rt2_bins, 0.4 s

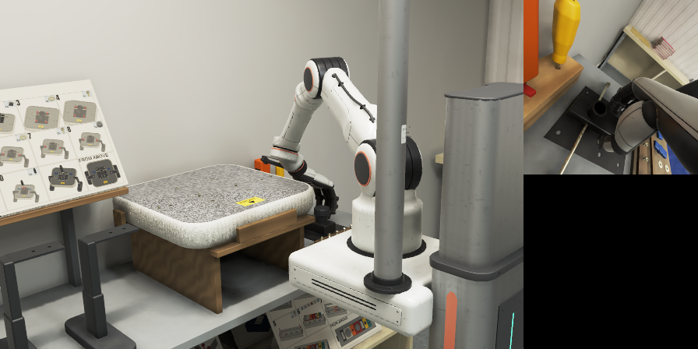R 670 -399 44, -1 1 -100, 1 -100 -1, 67, tips 22 22 177, 30 111 178, 6 111 178, -18 111 173, -39 115 155. Base. Camera -692 1026 748, 72 -64 -27, -67 -74 -3

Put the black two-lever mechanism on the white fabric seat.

0 128 128 118 128 128 128 129 128 126 128 128 128 128 128 126 128 128 128 128 128 128 128 128 128 128
